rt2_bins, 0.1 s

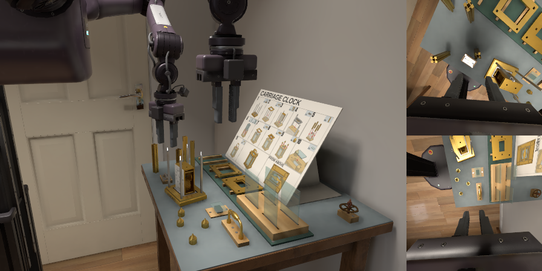R 393 -207 283, 0 1 -100, 100 0 0, 20. L 332 110 142, -1 0 -100, 51 -86 0, 48. Base. Camera 168 -739 411, 30 91 -28, 95 -32 0

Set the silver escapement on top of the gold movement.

0 128 128 128 128 128 128 208 126 133 114 128 129 103 145 128 128 128
